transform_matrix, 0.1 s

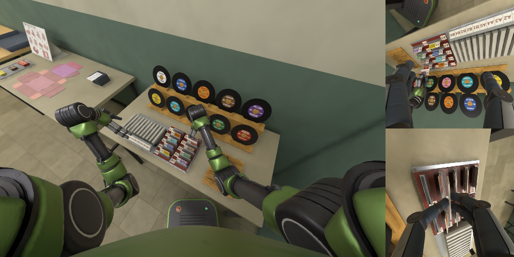R 528 -7 150, -27 25 -93, -81 46 36, 0, tips 0 -9 145, 12 8 147, -12 7 147. L 502 363 314, 16 -42 -89, 82 56 -12, 126, tips 0 75 145, 12 -74 147, -12 -74 147. Base. Camera 105 0 878, 56 -1 -83, -2 -100 0
right matrix: -0.513 -0.815 -0.271 0.528 -0.855 0.456 0.247 -0.007 -0.077 0.359 -0.930 0.150; gripper: 0.000; thumb: 0.000 -0.009 0.145; index: 0.012 0.008 0.147; middle: -0.012 0.007 0.147
left matrix: -0.554 0.817 0.161 0.502 0.710 0.565 -0.420 0.363 -0.434 -0.119 -0.893 0.314; gripper: 0.126; thumb: 0.000 0.075 0.145; index: 0.012 -0.074 0.147; middle: -0.012 -0.074 0.147
base: 0.000 0.000 0.000

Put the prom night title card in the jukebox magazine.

right matrix: -0.511 -0.806 -0.297 0.585 -0.855 0.443 0.269 0.029 -0.086 0.392 -0.916 0.148; thumb: 0.000 -0.003 0.143; index: 0.012 0.003 0.145; middle: -0.012 0.001 0.144
left matrix: -0.554 0.817 0.161 0.502 0.711 0.565 -0.420 0.363 -0.434 -0.118 -0.893 0.314
